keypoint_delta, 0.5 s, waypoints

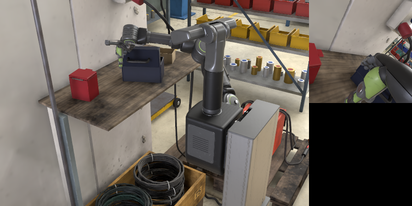R -178 644 1538, -20 97 14, -13 -17 98, 83, tips 16 -2 113, 25 100 110, 7 102 115, -11 102 110, -29 98 91. Camera 823, -2 50 87, 100 3 0

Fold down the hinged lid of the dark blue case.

R509489557500500500500500500t500500500i500500500m500499500r500500500l500500500
